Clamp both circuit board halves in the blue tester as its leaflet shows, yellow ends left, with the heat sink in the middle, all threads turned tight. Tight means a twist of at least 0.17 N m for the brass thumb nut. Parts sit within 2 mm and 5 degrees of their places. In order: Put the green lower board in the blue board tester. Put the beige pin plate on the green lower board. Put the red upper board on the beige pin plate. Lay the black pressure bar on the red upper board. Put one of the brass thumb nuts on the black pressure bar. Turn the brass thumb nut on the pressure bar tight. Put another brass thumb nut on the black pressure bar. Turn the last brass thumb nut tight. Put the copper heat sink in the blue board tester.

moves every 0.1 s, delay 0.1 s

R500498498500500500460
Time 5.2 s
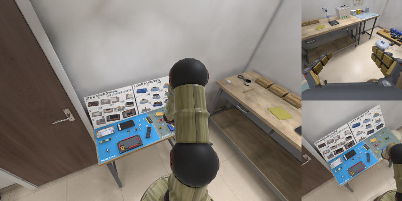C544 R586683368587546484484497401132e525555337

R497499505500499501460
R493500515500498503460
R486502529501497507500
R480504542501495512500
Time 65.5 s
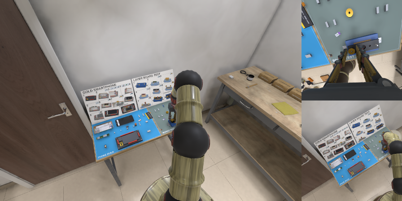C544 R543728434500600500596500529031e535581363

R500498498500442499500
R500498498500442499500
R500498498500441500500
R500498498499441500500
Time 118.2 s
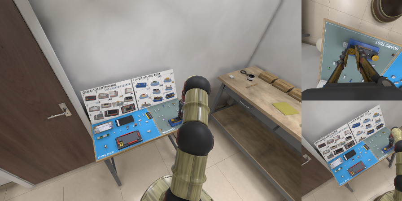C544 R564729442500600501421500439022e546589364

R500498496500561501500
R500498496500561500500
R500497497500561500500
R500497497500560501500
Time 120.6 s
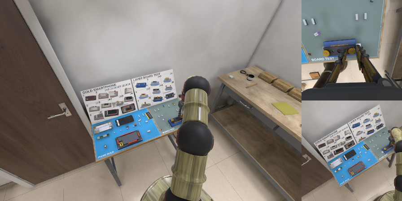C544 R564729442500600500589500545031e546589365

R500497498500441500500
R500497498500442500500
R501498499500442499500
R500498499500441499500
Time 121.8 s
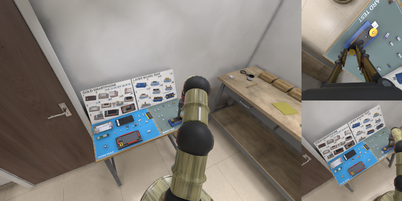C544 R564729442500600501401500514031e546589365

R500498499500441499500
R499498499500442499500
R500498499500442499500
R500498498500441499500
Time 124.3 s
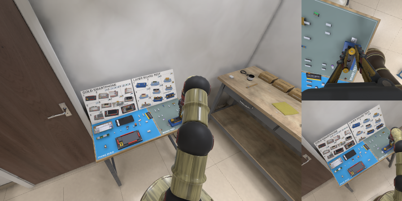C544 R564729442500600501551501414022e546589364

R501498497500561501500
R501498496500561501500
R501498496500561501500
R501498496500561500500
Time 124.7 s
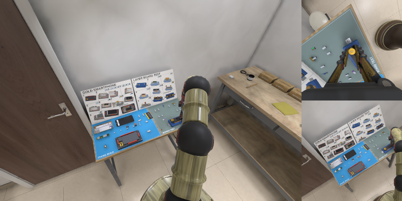C544 R564729442500600501472501404022e546589364

R501498496500561500500
R501498495500561501500
R501498495500561501500
R500498495500561501500
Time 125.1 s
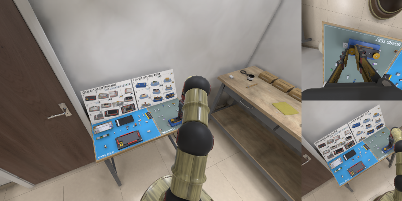C544 R564729442500600501410501456022e546589364

R500498495499561501500
R500498496499561501500
R500498496500561502500
R499498496500561501500
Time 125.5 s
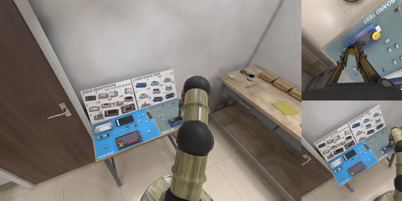C544 R564729442501600501404500526022e546589364

R499498496500561501500
R499498496500561502500
R499498497500561502500
R499498497500561502500
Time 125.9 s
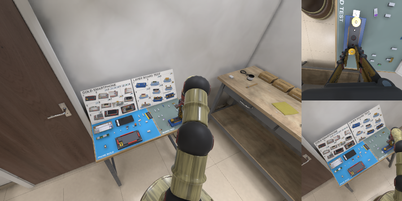C544 R564729442501600501463499593022e545589365

R499498497500561501500
R499498497500561501500
R500498497500561501500
R500498498501561501500
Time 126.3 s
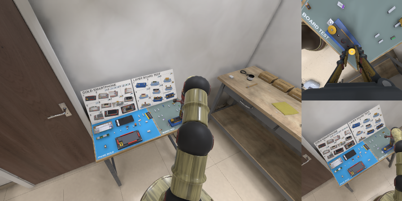C544 R564729442500600500544500590022e545589365

R500498498501561501500
R500498498501561501500
R500498498500558501510
R500498498500542501509
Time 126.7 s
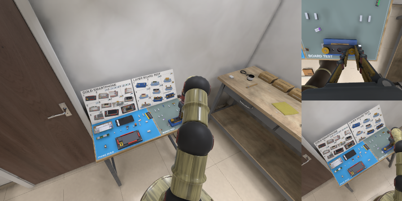C544 R564729442500600501593499538022e546589365

R501497498500523501500
R501497497500504500500
R501497498500490500500
R499498498500470499500
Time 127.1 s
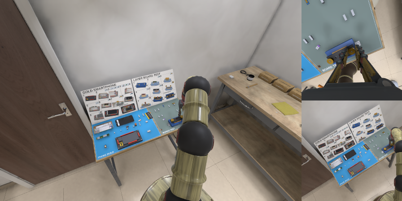C544 R564729442500600500600500502031e546589365

R499499499500453499500
R499498499500443499500
R500498499500441500500
R500497499500441500500
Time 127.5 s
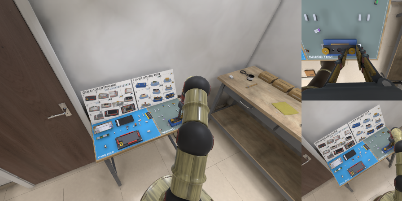C544 R564729442500600501579499561031e546589365

R500498498500441499500
R500498499500442499500
R500498498499442499500
R500498499499442499500
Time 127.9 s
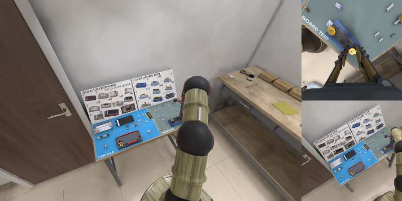C544 R564729443500600501510499599031e546589365

R500498498500441499500
R500498498500441500500
R500498498500441500500
R500498499500442499500
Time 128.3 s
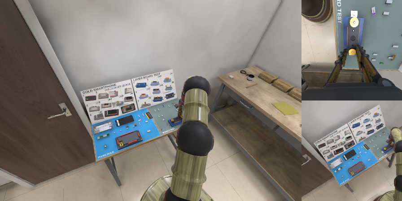C544 R564729442500600500435500576031e546589365

R500498499500442499500
R500498499500441499500
R500498499500441499500
R500498498500442499500
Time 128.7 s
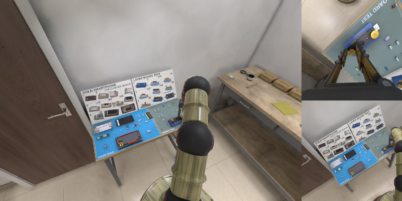C544 R564729443500600501400500505031e546589365

R499498498500442499500
R500498498500441499500
R500498499500441499500
R500498499500442499500
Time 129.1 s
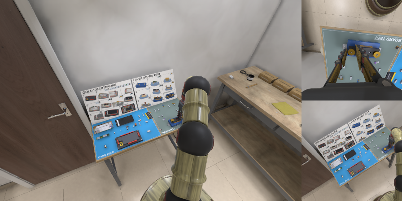C544 R564729442500600501428501431031e546589365

R500498499500442499500
R499498498500441499500
R500497498500441499500
R500498498500442499500
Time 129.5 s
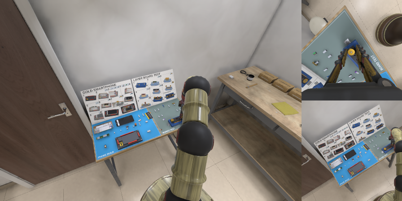C544 R564729442500600501500501400031e546589365

R500498499500442499500
R500498499499442499500
R500497499500444499482
R500498498500459500500
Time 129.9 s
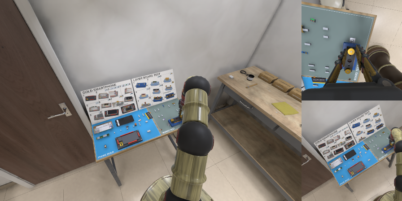C544 R564729443500600500572500431031e546589365

R500498498500476500500
R500498498500490500500
R499498499
hold
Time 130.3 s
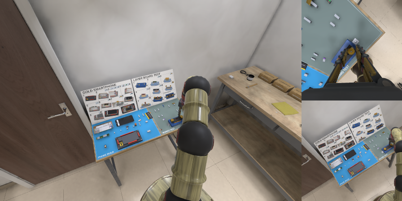C544 R564729442500600500590500456027e546589365

hold
hold
hold
R501498498500522500500
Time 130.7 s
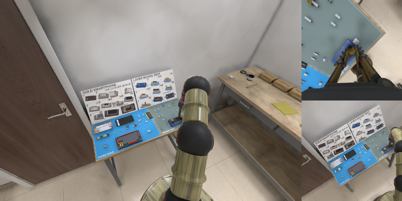C544 R564729442500600501590500457022e546589365

R501498498500544500500
R501498498500556501500
R501498498500557501500
R501498498500557501500
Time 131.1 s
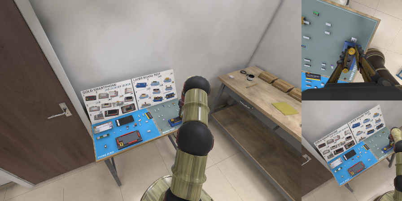C544 R564729442500600500561500421022e546589365

R501498497500557500500
R502498497500558500500
R502498497501558501500
R502498496501558501500
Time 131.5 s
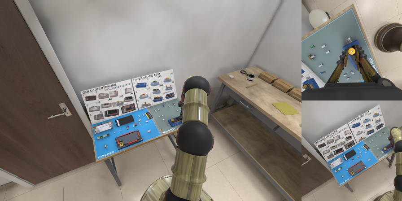C544 R564729442500600500477500403022e546589365

R502498496500557501500
R501498496500557500500
R501498496500557500500
R501498495499558501500
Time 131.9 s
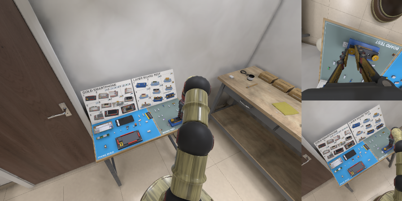C544 R564729443500600501415501447022e546589364

R501498495500558501500
R501498495499557501500
R500498495499557501500
R500498495499557501500
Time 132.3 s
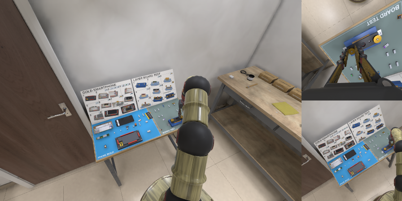C544 R564729443500600501402500522022e546589364

R500498495500558501500
R500498495500558502500
R500498496500557502500
R499498496500557502500
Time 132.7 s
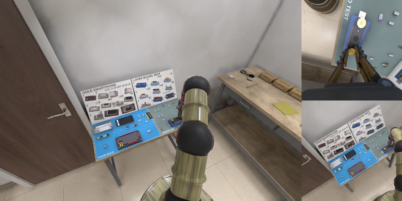C544 R564729442501600501447499585022e546589364

R499498496500557501500
R499498496500558501500
R499498497500555501510
R499498497500541501509
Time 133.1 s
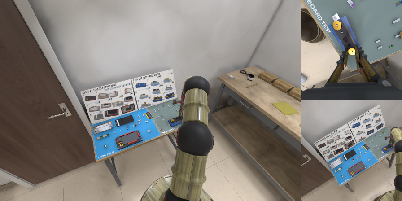C544 R564729442501600500512500599022e545589365

R499498497500523501500
R499498497500504500500
R499498497500492500500
R499498497500482500500
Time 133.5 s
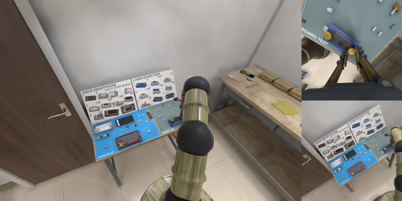C544 R564729442500600500547500588022e545590365

R499498497500477500490
R499498497500479500500
R499498497500485500500
R499498497500491500500
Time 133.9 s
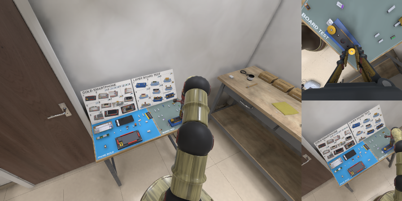C544 R564729442500600501520499598022e545589365

hold
hold
hold
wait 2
R499498497500507500500
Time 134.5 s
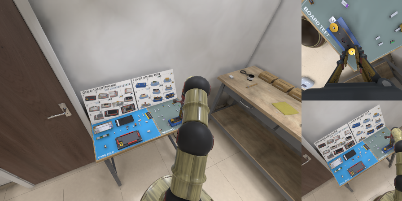C544 R564729442500600500515499599022e545589365

R499498497500513500500
R499498497500511500500
hold
hold
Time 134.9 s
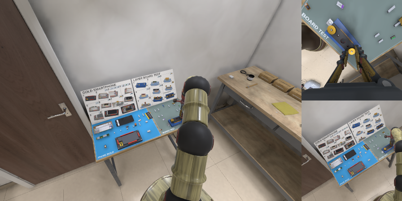C544 R564729442500600500527500596022e545589365

R499498497500510500500
R499498497500520501500
R499498497500525501500
R499498497500525501500
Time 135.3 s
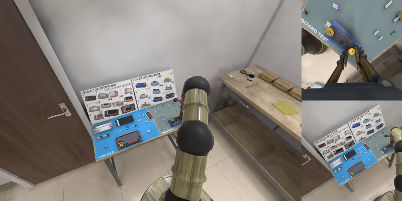C544 R564729442500600500542500591022e546590365

R499498497500526500500
R499498497500526500500
R499498497500526500500
R499498498500525501500
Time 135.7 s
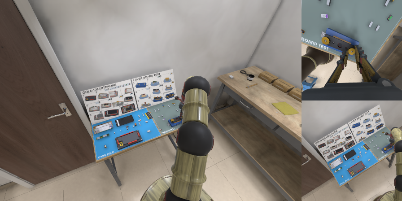C544 R564729442500600500570500571022e546589365

R499498498500520501500
R499498498501514500500
R500498498500510500500
R500497498500510500500
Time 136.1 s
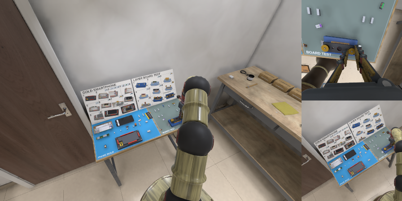C544 R564729442500600501585499553022e545590365

R500497498500510500500
R500497498500509500500
R500497497500509500500
R501497497500509500500
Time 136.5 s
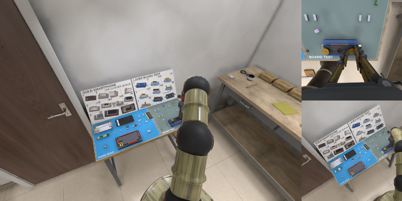C544 R564729442500600500590500543022e546589365

R501497497500510500500
R500498498500498500500
hold
hold
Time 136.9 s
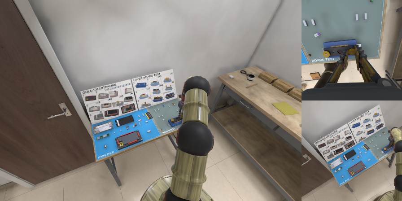C544 R564729442500600500593500537022e546590365

hold
hold
R500498498500499499511
hold
hold
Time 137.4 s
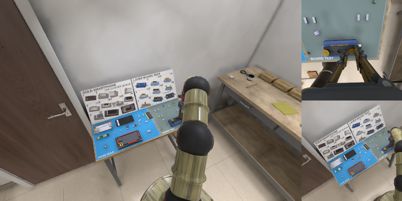C544 R564729443500600500592500540022e546590365

hold
hold
hold
R499494499
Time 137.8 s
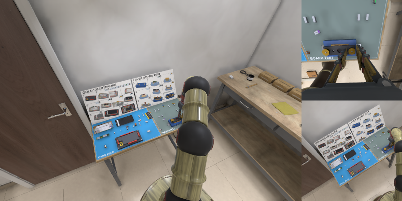C544 R564729443500600500591500540033e545590365

R497485499501499500500
R490477497503499501497
R476474494504498502500
R461478491506496503500
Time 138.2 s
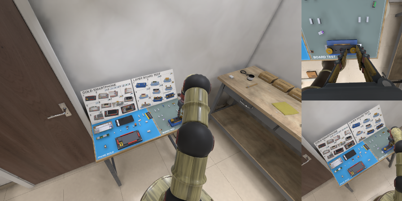C544 R559723442499600503591499542032e543583361

R450484490507493503500
R446490489508492504500
R445495490508492504500
R446497490508492504500
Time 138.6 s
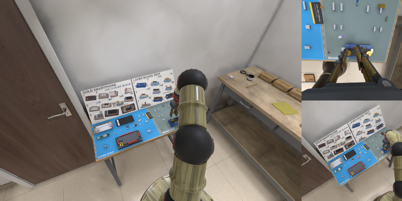C544 R542719439495599512587498549030e537576357

R445500489508491504500
R445501489507491504500
R445502488506491504500
R445503489505491504500
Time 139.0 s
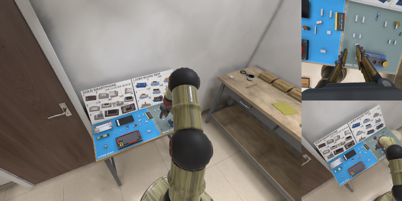C544 R517719435488597522580496560030e525571352

R445504489504491503500
R445505490503492503500
R445506489502492503500
R445508489501491503500
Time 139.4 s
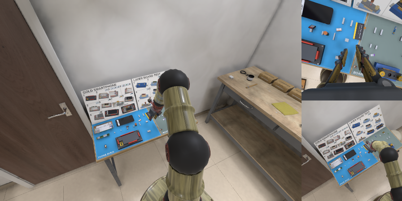C544 R496722431482595525573496569030e516572350

R445509488501491503500
R448509489500491503500
R454510490500492503500
R464509493499494502500
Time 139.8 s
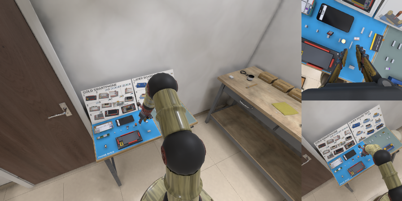C544 R476726427477595523564497577030e507576350

R476509495499496502500
R486507497499497501500
R494504498
hold
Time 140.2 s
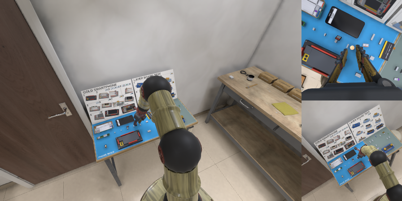C544 R469730425475595520560499580030e503579351

hold
hold
hold
R499501502500501501500
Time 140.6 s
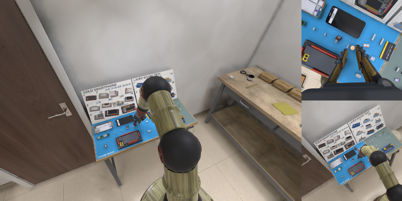C544 R469730425475595520560499580030e503580351

R498504504499502501500
R498507504499502501500
R497507503
R498508500
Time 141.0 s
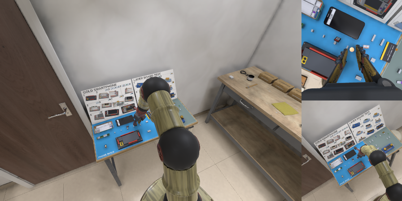C544 R468733427474595519562501578030e503583353

R498507500
R498504500501500500500
R499502500
hold
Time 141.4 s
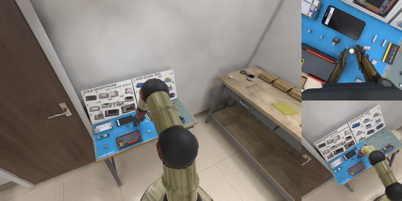C544 R467736428474594520562500578030e502585354

R500499498
hold
R500498498500500500479
hold
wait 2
